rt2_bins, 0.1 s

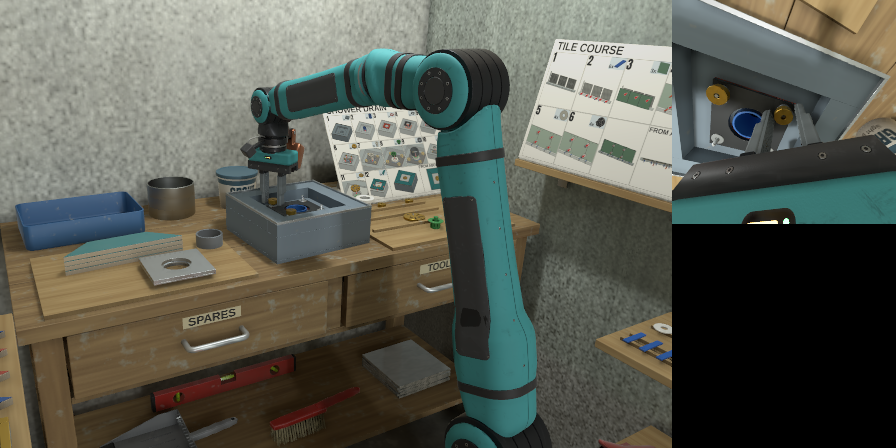R 758 74 90, 0 0 -100, 82 58 0, 31. Camera -466 682 517, 79 -51 -34, -53 -85 3

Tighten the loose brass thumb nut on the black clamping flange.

0 128 128 128 128 128 169 184
